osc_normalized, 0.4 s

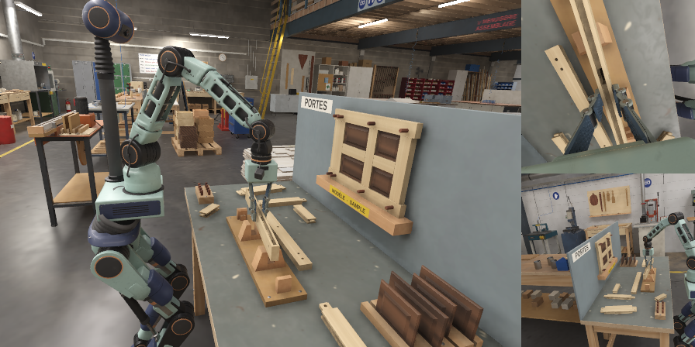R 401 -297 142, 0 0 -100, -99 11 0, 21. Base. Camera 109 -1151 564, 31 90 -30, 95 -31 4

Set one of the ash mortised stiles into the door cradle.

[-0.005, -0.006, -0.052, -0.002, -0.003, 0.127, 1.00, 0.000, 0.000, 0.000]
